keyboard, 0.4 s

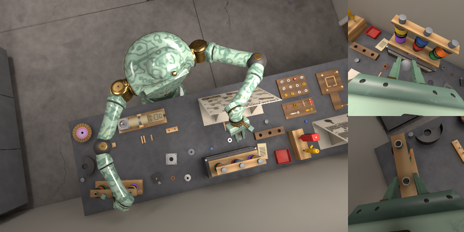R -346 1242 -298, -53 85 -2, -3 1 100, 39. L 357 1100 18, 33 72 -62, -88 0 -47, 26. Base. Camera 1405, 1 99 12, 100 -1 0

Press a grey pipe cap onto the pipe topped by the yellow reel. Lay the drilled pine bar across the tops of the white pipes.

R> f7 x10 L> x25
